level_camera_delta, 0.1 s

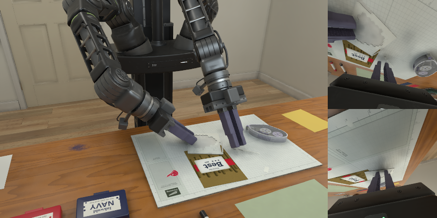R 70 389 591, 73 66 17, -22 0 98, 16. L 191 378 549, 27 79 -55, 89 2 46, 12. Camera 412, 0 45 89, 100 1 0

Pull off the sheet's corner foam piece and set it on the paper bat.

R500500500500500500500 L493500500500518501500
